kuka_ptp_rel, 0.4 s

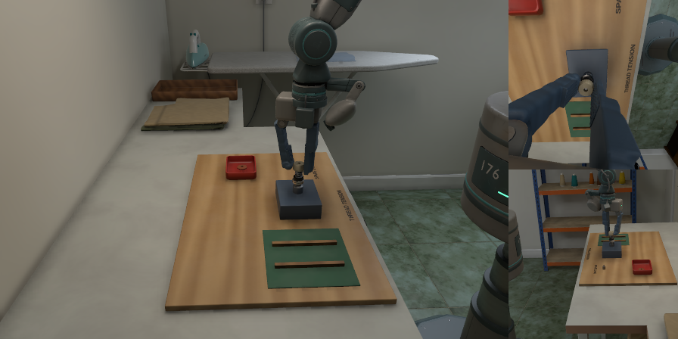R joints 12 42 105 -1 33 -68, 562 -110 109, 0 -1 -100, -84 55 0, 23. Torso joints 253. Camera 874 569 472, -26 -86 -45, -96 29 -1

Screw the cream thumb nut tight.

PTP_REL {A1 -0.58, A2 0.45, A3 -1.03, A4 0.20, A5 0.32, A6 47.39}
GRIP(0.4)
